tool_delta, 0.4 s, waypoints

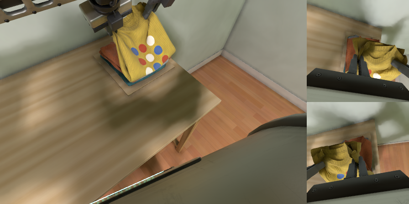R -18 269 517, -45 86 24, 70 17 70, 7. L -126 269 427, -17 86 49, 82 -16 56, 7. Base. Head -22 58. Camera 1256, 0 85 53, 100 0 0

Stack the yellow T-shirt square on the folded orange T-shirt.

R517509547498487502497 L516492547501487498498 B500500500 E501500
